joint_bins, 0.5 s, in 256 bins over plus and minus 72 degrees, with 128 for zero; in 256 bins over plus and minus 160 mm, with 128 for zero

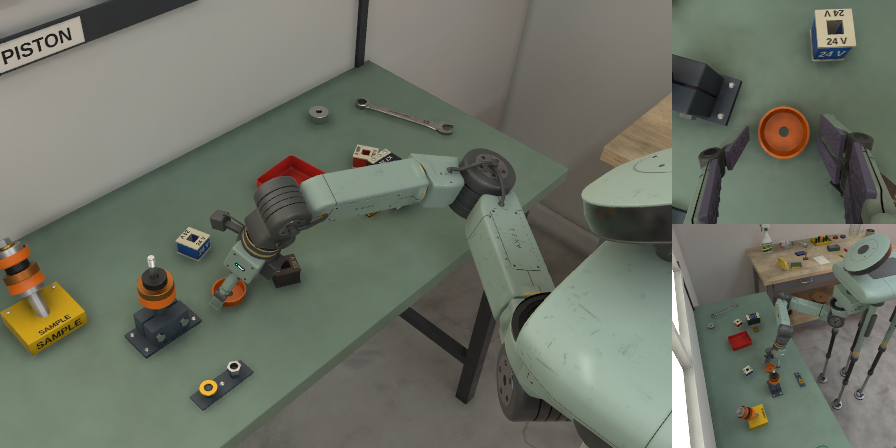R joints 43 95 -75 117 -99 88 58, 724 147 30, 39 12 -91, 29 -96 0, 76. Torso joints 598. Base. Camera 28 649 978, 50 -53 -69, -70 -71 4

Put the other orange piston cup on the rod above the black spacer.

128 128 127 128 127 128 128 107 128 128 128 128
